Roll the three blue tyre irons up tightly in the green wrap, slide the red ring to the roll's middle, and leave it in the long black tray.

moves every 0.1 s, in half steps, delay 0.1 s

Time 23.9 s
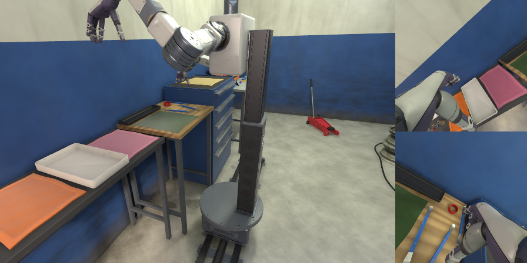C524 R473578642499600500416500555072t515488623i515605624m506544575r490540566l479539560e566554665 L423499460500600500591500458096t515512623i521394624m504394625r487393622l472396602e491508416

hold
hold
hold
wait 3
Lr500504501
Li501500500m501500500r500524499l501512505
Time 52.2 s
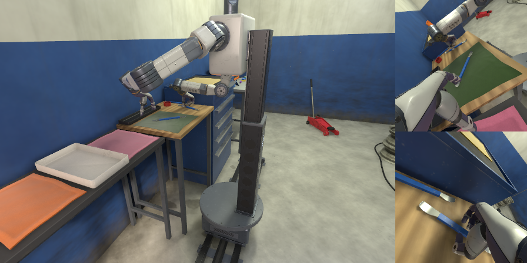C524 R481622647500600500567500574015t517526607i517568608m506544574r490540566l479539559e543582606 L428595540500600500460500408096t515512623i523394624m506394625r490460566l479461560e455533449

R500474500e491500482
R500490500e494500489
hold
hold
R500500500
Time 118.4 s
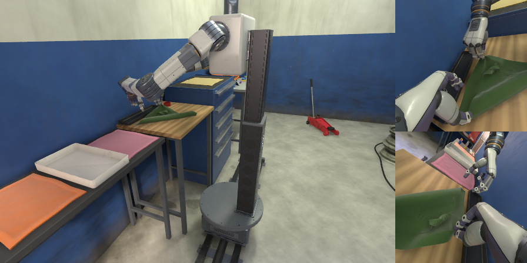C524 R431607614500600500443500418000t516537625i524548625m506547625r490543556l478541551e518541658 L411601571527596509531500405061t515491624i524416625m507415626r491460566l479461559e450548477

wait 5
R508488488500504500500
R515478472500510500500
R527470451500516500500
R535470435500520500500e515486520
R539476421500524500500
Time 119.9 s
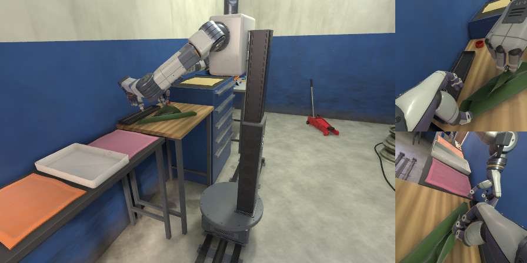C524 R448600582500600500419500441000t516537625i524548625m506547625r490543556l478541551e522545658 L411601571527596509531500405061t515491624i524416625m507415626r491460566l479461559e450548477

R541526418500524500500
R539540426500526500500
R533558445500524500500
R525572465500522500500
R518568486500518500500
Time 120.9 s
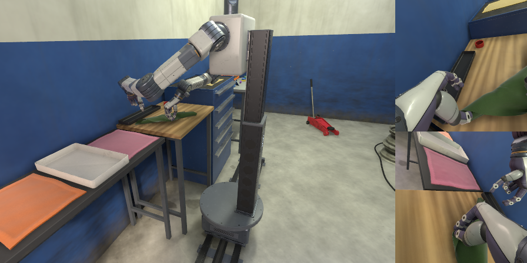C524 R458618566500600500406500465000t516538625i524548625m506547625r490543556l478541551e529564642 L411601571527596509531500405061t515491624i524416625m507415626r491460566l479461559e450548477

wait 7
Rt503530486i495487494m498489492 Lt500501500i500498500m500498500
Rt501509496i500505500m500507499r500500503l501499502
Rt499482500i500527502m500529502r500498507l501498506
Rt498468500i499536501m499537500r500498506l500499505
Rt499467501i499528500m499530500l500499503
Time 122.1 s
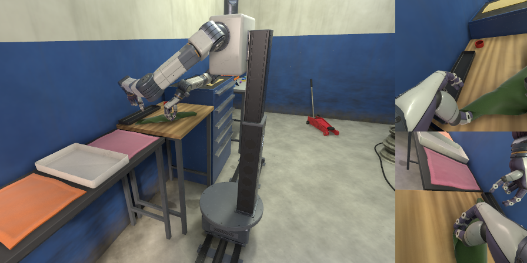C524 R458618566500600500406500465017t516532624i526563627m507565626r490542561l479540555e529564642 L411601571527596509531500405063t515492624i524414625m507414626r491460566l479461559e450548477

Rt500482499i498516498r500500502l500500502
Rt500495500m500504500r500500502
Rr500500502l500500502
Rr500500502l500500502
hold
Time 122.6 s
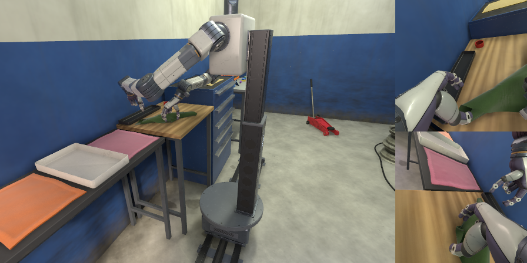C524 R458618566500600500406500465065t515507625i524587625m506587626r490541565l478539559e529564642 L411601571527596509531500405063t515492624i524414625m507414626r491460566l479461559e450548477

Rr500499501
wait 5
R500490500
R500466500
R500452504499504502500e490486511
R504452511499512502500e499488513
R509466519495528502500
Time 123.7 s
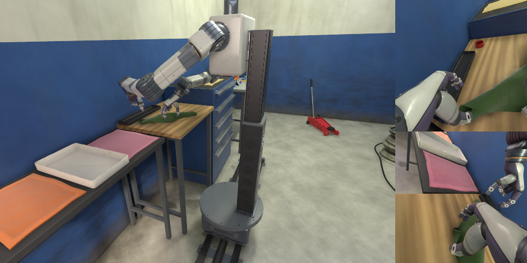C524 R458611566500600499405499467065t515507625i524587625m506587626r490540566l478539559e528562644 L411601571527596509531500405063t515492624i524414625m507414626r491460566l479461559e450548477

R511478527489554504500
R514492535486576507500
R517498539486584507500e556548465
R518500542486584507500e552542460
R518500542485584508500e546540453
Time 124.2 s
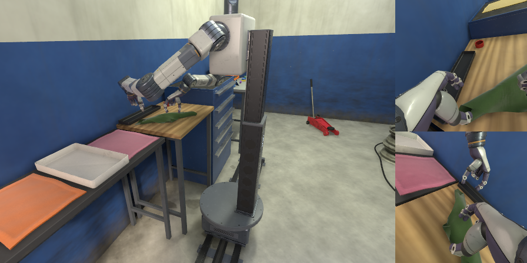C524 R462607575491599490405494531065t515507625i523587625m506587626r490540566l478539559e541572638 L411601571527596509531500405063t515492624i524414625m507414626r491460566l479461559e450548477

R520502542485586508500e543538447
R520502542486586507500e534534441
R519502540486586507500e527530438 L515504505
R519502540486586507500e522526435 L547512513
R516502532489570506500 L575520520
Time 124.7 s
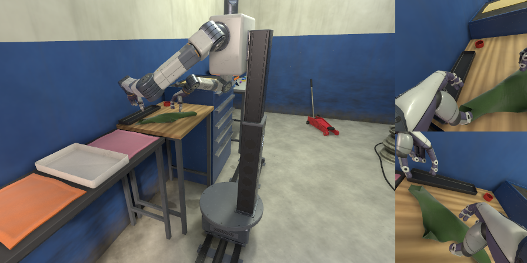C524 R466607586475596489453498588065t515507625i523587625m506587626r490540566l478539559e550580624 L415602573527596509531500405063t515492624i524414625m507414626r491460566l479461559e451549476

R509502518494538504500 L582520523
L584520524
L583520526
L568518521
L537508511
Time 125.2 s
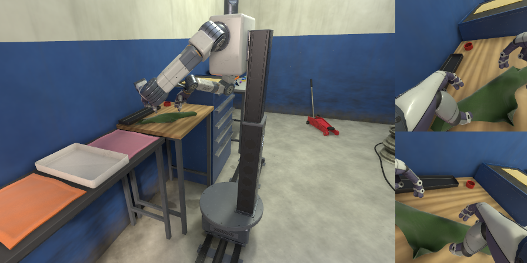C524 R467607589472596490469500595065t515507625i523587625m506587626r490540566l478539559e552581620 L436607579527596509531500405063t515492624i524414625m507414626r491460566l479461559e456555474

hold
L498500499
hold
hold
R517500506 L517504506506500501500t500505500i500496500m500496500
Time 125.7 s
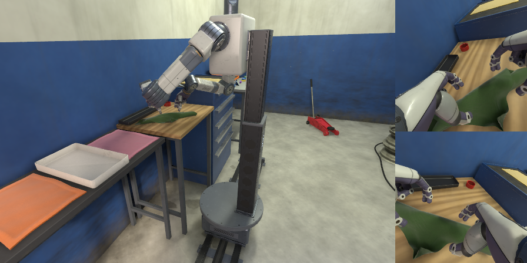C524 R467607589472596490469500595065t515507625i523587625m506587626r490540566l478539559e552581620 L437608579527596509531500405063t515492624i524414625m507414626r491460566l479461559e457555474

R533500514 L535508510512500503500t500514500i500490501m500487500
R543500516 L544510510514500504500i500490501
R543500516 L543510511514500504500i500492500
R540500514 L543512511514500504500
R539500516e531494523 L543512511514500504500
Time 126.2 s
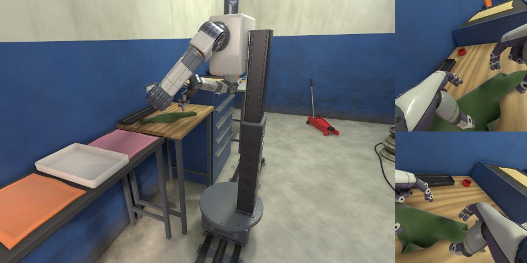C524 R476607592472595490469500595065t515507625i523587625m506587626r490540566l478539559e561581624 L446610582524595519531511405089t514506624i524402626m507401626r491460566l479461559e463560470

R539500516e532492526 L541510511514500504500
R540502514 L539508512514500504500
R524500509 L525506507
R509500504
hold
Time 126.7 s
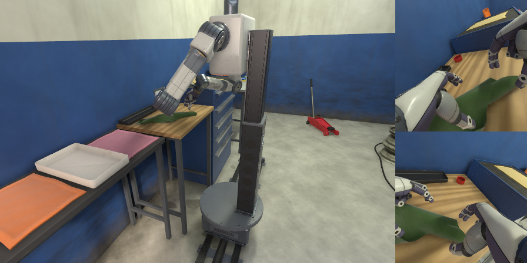C524 R484607595472595490469500595065t515507625i523587625m506587626r490540566l478539559e567579629 L455612585521594528530521407090t514506624i524401626m507401626r491460566l479461559e468563469

hold
hold
hold
L502514501
L501530503
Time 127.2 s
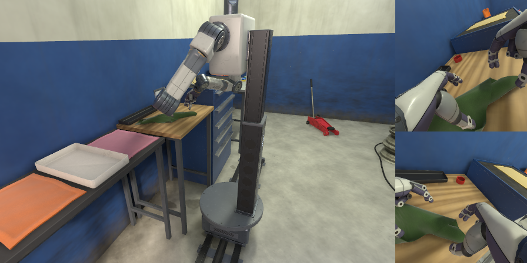C524 R484607595472596490469500595065t515507625i523587625m506587626r490540566l478539559e567579629 L454612585521594528530521407090t514506624i524401626m507401626r491460566l479461559e468563469

L503538504
L502536505
L501528503
L500520500
L494510495
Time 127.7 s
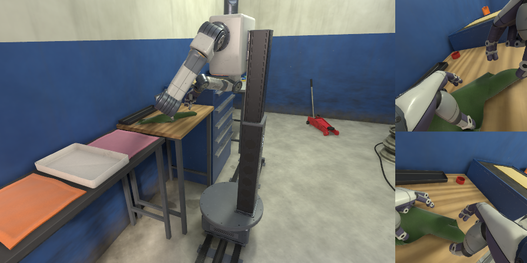C524 R484607595472596490469500595065t515507625i523587625m506587626r490540566l478539559e567579629 L455621585521594528530521407090t515506624i524401626m507401626r491460566l479461559e469565471

L488506488
L484506486
L483504483
L483504483
L483504483t496501500
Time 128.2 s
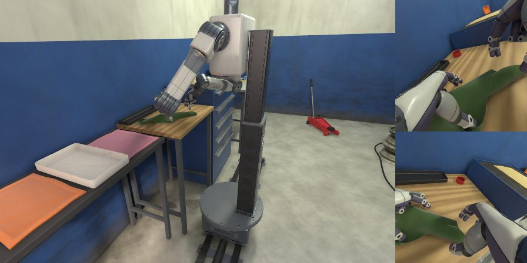C524 R484607595472596490469500595065t515507625i523587625m506587626r490540566l478539559e567579629 L452621583521594528531520407089t518505625i524401626m507401626r491460566l479461559e468563469

L483504483
L484504486t495501500
L489504490t495501499
hold
Lt495500499
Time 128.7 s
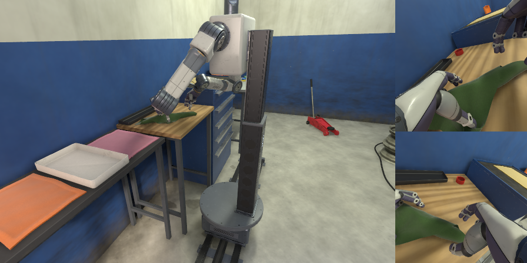C524 R484607595472596490469500595065t515507625i523587625m506587626r490540566l478539559e567579629 L448621580521594528531521407090t516506625i524401626m507401626r491460566l479461559e466562468

Lt495500498
hold
R496500498 L499502497t497494499i500505500m500505500
R488504497 L499492497t499486501i500511500m500511500
R479508492 L498480499502500501500t500490501i500511500m500511500
